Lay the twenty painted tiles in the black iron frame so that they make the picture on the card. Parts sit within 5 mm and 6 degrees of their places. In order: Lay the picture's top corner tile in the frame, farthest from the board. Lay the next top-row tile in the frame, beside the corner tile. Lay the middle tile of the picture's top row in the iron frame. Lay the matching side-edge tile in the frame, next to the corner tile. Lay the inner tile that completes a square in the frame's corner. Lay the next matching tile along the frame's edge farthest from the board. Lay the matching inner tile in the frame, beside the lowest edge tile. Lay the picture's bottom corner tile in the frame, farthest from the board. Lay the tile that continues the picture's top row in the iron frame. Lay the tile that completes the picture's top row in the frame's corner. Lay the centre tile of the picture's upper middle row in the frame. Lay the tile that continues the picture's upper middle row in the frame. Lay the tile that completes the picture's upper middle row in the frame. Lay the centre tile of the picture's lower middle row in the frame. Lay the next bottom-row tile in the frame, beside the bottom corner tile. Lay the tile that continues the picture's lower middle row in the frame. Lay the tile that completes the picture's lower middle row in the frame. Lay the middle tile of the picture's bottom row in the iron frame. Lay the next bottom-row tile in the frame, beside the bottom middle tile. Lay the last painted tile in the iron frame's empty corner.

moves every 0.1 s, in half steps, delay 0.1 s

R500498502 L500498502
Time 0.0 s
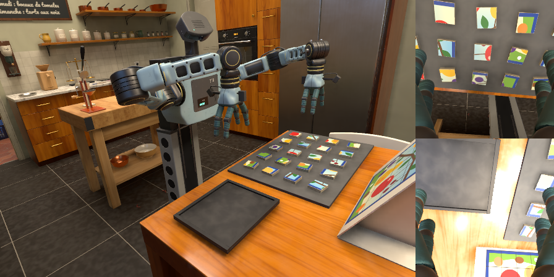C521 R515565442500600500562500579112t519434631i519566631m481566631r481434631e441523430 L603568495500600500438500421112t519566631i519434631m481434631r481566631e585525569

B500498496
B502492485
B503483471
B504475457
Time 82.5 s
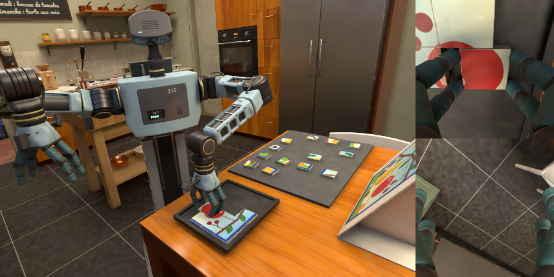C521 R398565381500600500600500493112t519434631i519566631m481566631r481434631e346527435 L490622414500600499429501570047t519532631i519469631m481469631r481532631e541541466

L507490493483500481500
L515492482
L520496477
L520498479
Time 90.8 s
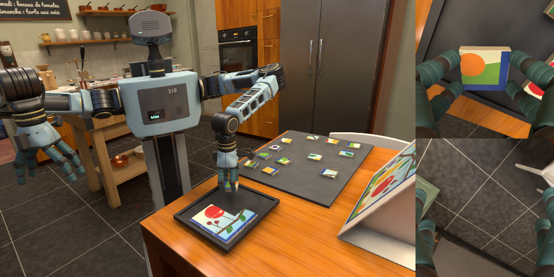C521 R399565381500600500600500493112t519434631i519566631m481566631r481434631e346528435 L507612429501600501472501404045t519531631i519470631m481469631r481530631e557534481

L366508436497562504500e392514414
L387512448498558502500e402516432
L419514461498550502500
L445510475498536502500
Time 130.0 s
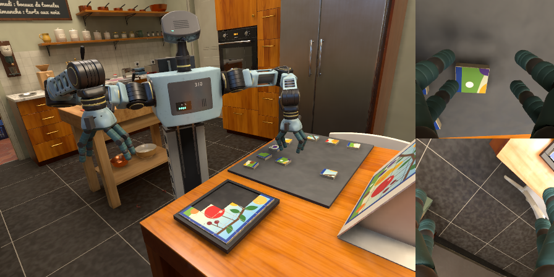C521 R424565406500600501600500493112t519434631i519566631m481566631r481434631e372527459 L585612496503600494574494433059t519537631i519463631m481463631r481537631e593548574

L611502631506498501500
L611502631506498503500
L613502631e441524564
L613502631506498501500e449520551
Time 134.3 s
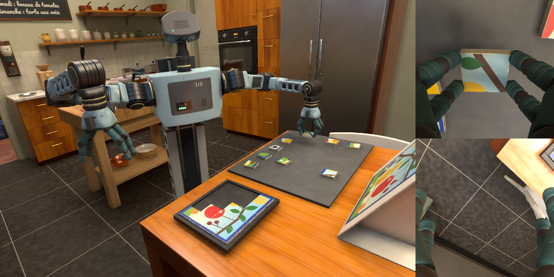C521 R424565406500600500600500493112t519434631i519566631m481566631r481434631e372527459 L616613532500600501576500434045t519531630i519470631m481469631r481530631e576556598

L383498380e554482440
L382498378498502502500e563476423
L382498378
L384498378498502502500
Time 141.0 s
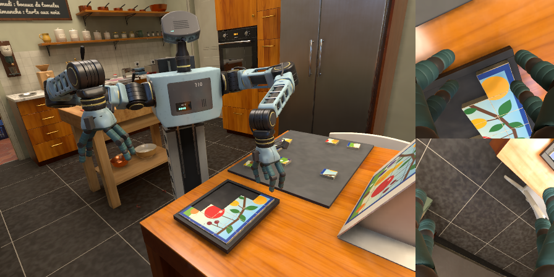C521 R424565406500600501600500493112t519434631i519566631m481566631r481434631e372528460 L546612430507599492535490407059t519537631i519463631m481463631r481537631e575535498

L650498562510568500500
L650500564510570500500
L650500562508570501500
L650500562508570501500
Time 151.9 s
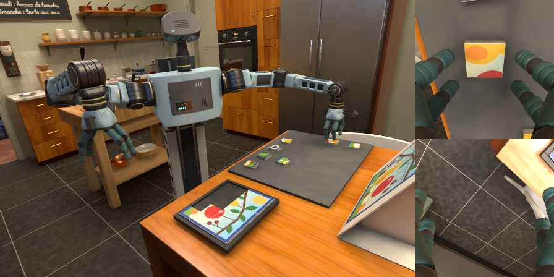C521 R424565406500600500600500493112t519434631i519566631m481566631r481434631e372527459 L645615528500600500429500429059t519538631i519462631m481463631r481538631e590550581

hold
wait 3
L496500499
hold
hold
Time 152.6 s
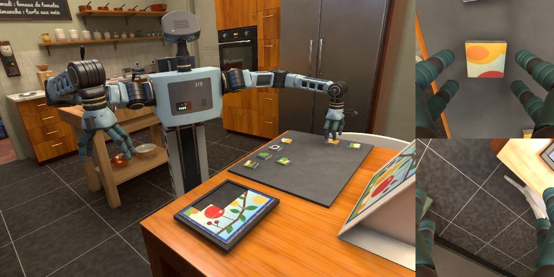C521 R424565406500600500600500493112t519434631i519566631m481566631r481434631e372527459 L645615528500600500429500429059t519538631i519462631m481463631r481538631e590550581

hold
hold
L498518502498500500500
L498536502t500496500i500504500m500503500r500496500
L498544502i500506500m500506500r500494500
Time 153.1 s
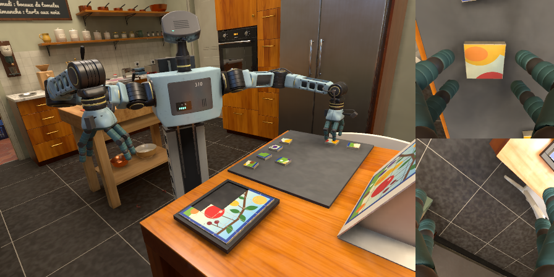C521 R424565406500600500600500493112t519434631i519566631m481566631r481434631e372527459 L644617528500600500429500429059t519538631i519462631m481463631r481538631e590550580

L498538500t500496500i500505500m500505500r500495500
L498524500t500495500i500505500m500505500r500495500
L498514502t500499500i500501500m500501500r500499500
Lt500496499i500507499m500507499r500493499
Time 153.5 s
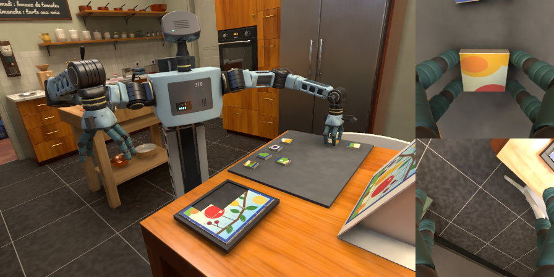C521 R424565406500600500600500493112t519434631i519566631m481566631r481434631e372527459 L644622528500600500429500429048t519532631i519468631m481468631r481532631e590550579

L498502502t500493499i500511498m500512498r500489498
Lt500492499i500514498m500514498r500486498
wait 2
L498486502r500488498
L498470500
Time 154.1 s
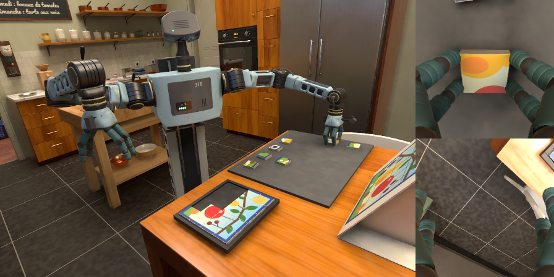C521 R424565406500600500600500493112t519434631i519566631m481566631r481434631e372527459 L644623528500600500429500429045t519531631i519470631m481470631r481530631e590550579

L496450499
L489442494500496500500
L469448481500490500500e494508509
L443462463500484502500
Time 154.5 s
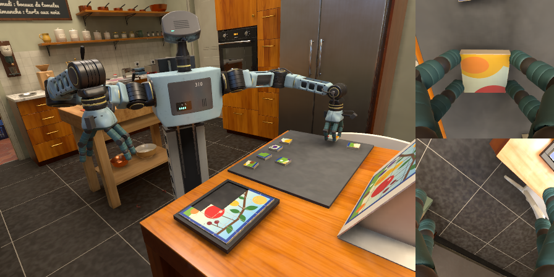C521 R424565406500600500600500493112t519434631i519566631m481566631r481434631e372527459 L644616527500600499430500429045t519531631i519470631m481470631r481531631e590550581

L412478439500474502500
L387488421500468502500
L370494410500462500500
L363496407500460500500e512494478
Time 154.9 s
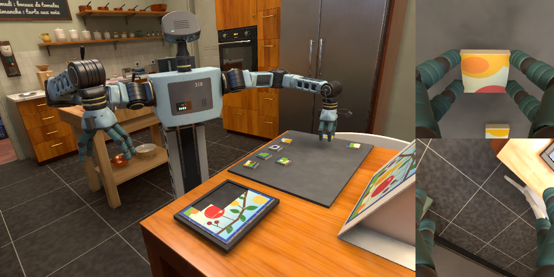C521 R424565406500600500600500493112t519434631i519566631m481566631r481434631e372527459 L631612517500600499440500420045t519531631i519470631m481470631r481531631e589551582

L359498405500460502500e518492464
L359498405500458502500
L357498404500458502500
L357500404500458502500
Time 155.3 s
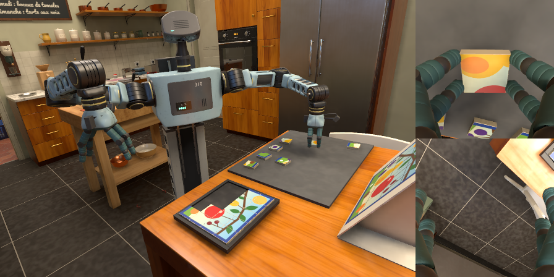C521 R424565406500600500600500493112t519434631i519566631m481566631r481434631e372527459 L609612502501600500460500409045t519531631i519470631m481470631r481531631e591549578

L357500404499460504500
L357500404497460504500
L357500404497460504500
L357500404498458502500
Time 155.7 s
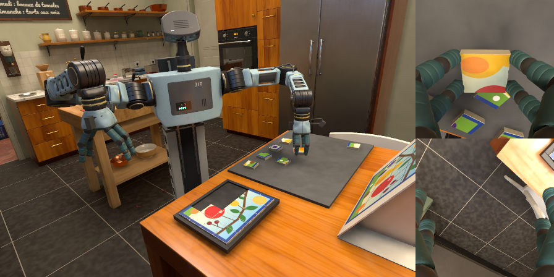C521 R424565406500600500600500493112t519434631i519566631m481566631r481434631e372527459 L588612486501600500481500402045t519531631i519470631m481470631r481531631e596543563

L357500404500458502500e496460347
L357500404500458502500e482462343
L357498404498458502500e468466345
L357498404498458502500e454476347
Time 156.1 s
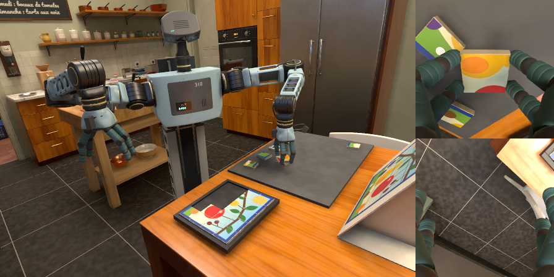C521 R424565406500600500600500493112t519434631i519566631m481566631r481434631e372527459 L566612471501600501504501400045t519531631i519470631m481470631r481531631e597537541

L357500404498458502500e439486349
L357500404498460502500e426492355
L357500404497460504500e413494363
L355500404497460504500e401504371
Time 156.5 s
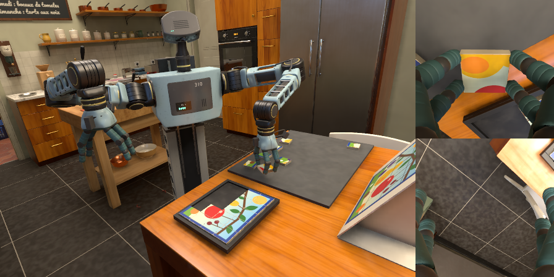C521 R424565406500600500600500493112t519434631i519566631m481566631r481434631e372527460 L544612455501600501526500403045t519531631i519470631m481470631r481531631e589534516

L357500404498458502500e393508384
L357498404498458502500e382516392
L357500404498458502500e370518402
L359502407498458502500
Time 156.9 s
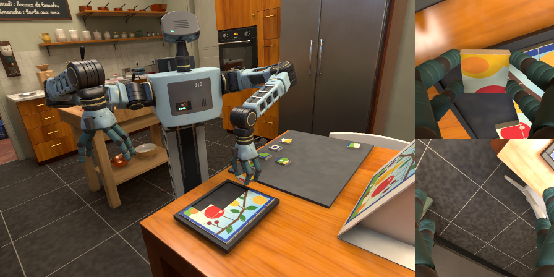C521 R424565406500600500600500493112t519434631i519566631m481566631r481434631e372527460 L522612440501600501547500412045t519531631i519470631m481470631r481531631e573534497

L373508417498458502500
L395512433496460501500
L423514451496468501500
L448512467496476501500
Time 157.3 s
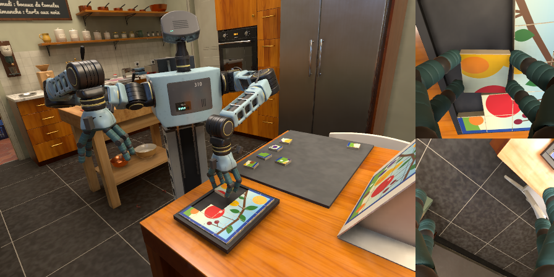C521 R423565406500600500600500493112t519434631i519566631m481566631r481434631e371527460 L504614426501600501565500424045t519531631i519470631m481470631r481531631e552538484

L471508481
L485504492498492502500
L494500499
hold
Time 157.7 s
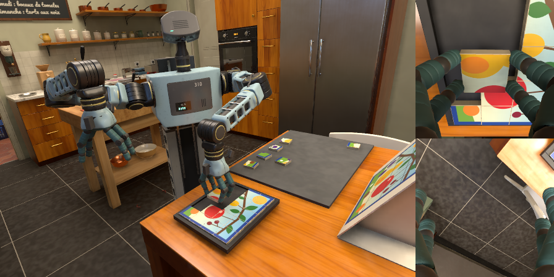C521 R424565406500600500600500493112t519434631i519566631m481566631r481434631e372527460 L498615423500600500571500430045t519531631i519470631m481470631r481531631e544541482

hold
L502498502498500500500
hold
hold
L502514500
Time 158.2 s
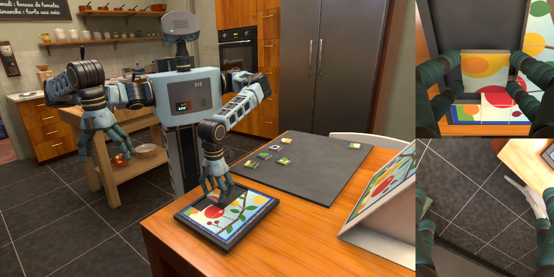C521 R424565406500600501600500493112t519434631i519566631m481566631r481434631e372527460 L498615423500600500571500430045t519531631i519470631m481470631r481531631e544541482

L502528500500500502500
L502536500
L500534502
L500526502
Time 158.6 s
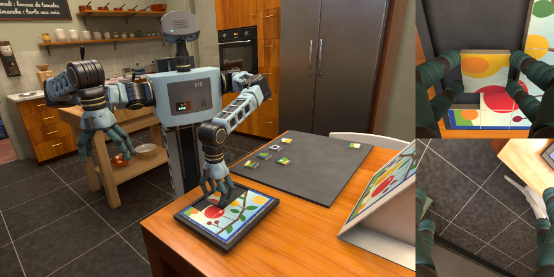C521 R424565406500600501600500493112t519434631i519566631m481566631r481434631e372527460 L498618423500600500571500430045t519531631i519470631m481470631r481531631e544543482

L498516502t500495499i500509498m500509498r500490498
L500506502498500498500t500498500i500503500m500503500r500497500
L500498502495500495500t500501500i500499500m500499500r500501500
L499492504488500488500t500503500i500497500m500497500r500503500
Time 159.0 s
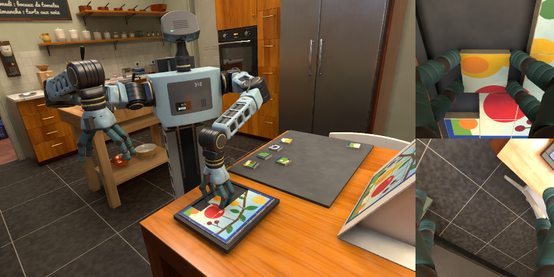C521 R424565406500600500600500493112t519434631i519566631m481566631r481434631e372527460 L498622422500600500571500430046t519531631i519469631m481469631r481531631e543545482

L499488504481500481500t500504500i500496500m500496500r500504500
L507488493481500481500
L517492482m500497500
L522496477
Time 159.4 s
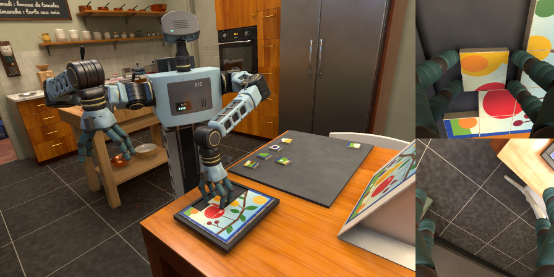C521 R424565406500600501600500493112t519434631i519566631m481566631r481434631e372527460 L498621422508599492571489430053t519535631i519466631m481466631r481535631e542541481

L522498479i500499500
hold
L507498495
hold
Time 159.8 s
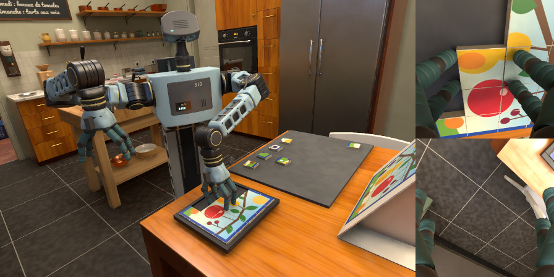C521 R424565406500600501600500493112t519434631i519566631m481566631r481434631e372527460 L501620418510599490571485431055t519535631i519464631m481464631r481535631e541542481

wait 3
Li500501500
L504500503m500501500
hold
Li500502500
hold
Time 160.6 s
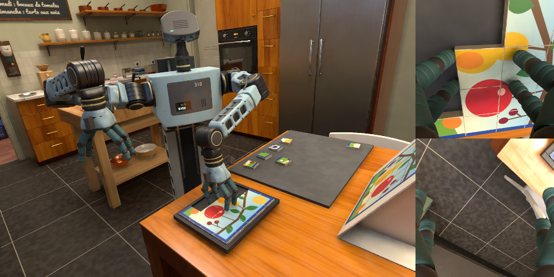C521 R424565406500600501600500493112t519434631i519566631m481566631r481434631e372527460 L502620418510599489571485431056t519535631i519464631m481464631r481535631e541542481

Lm500502500
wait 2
L501484506t500502500i500500499m500500499r500502500
L499470508
L500458510m500499500r500502500
L508454513500502500500i500499500
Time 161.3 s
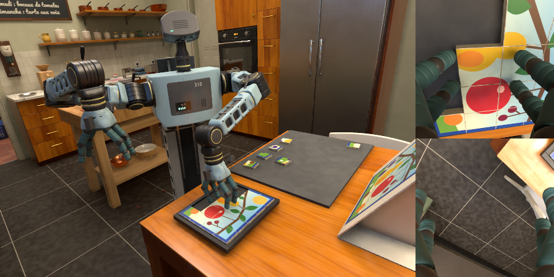C521 R424565406500600501600500493112t519434631i519566631m481566631r481434631e372527460 L502618419510599489571485431057t519537631i519464630m481464631r481537631e542541481

L530464525502508500500
L560476540504516499500i500499501
L596488558504524499500
L624494572506530499500
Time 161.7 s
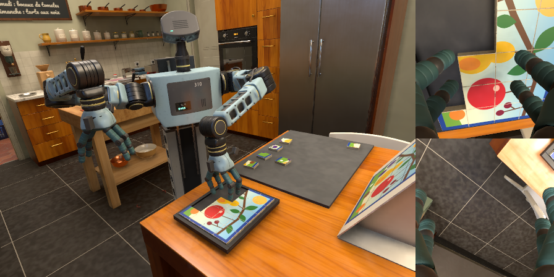C521 R423565406500600501600500493112t519434631i519566631m481566631r481434631e372527460 L507613422510599490567485427058t519537631i519463631m481462631r481537631e548536483

L643498584506534499500
L650498589508536499500
L652500591508536499500
L652498589508536499500e609486604
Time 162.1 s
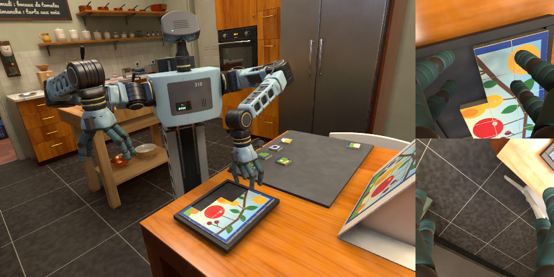C521 R424565406500600501600500493112t519434631i519566631m481566631r481434631e372527460 L529612435509599490552487416059t519537631i519462631m481462631r481537631e568532493

L652500589508538499500
L652500589508538499500
L652500591508538499500
L652502591508538499500
